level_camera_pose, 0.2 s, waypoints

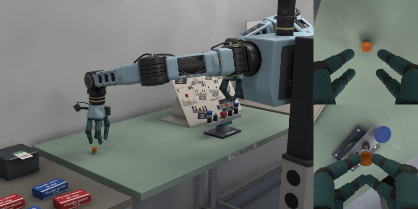R 323 449 1873, 0 100 0, 100 0 3, 13, tips 19 -14 129, 19 15 131, -19 5 127, -19 -4 126. L -217 537 1590, 0 100 1, 24 -1 97, 35, tips 19 26 132, 19 -26 131, -19 -26 131, -19 26 131. Base. Camera 602, 0 25 97, 100 0 0
R581612718500600500600500503013t500500500i500500500m500500500r500500500 L446634647500600501524499597035t500500500i500500500m500500500r500500500 B500500500

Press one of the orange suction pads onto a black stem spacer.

R581617718500600501600500503000t500527484i500458468m500472478r500528478 L446639647500600501524499597029t500497499i500504499m500503500r500495499
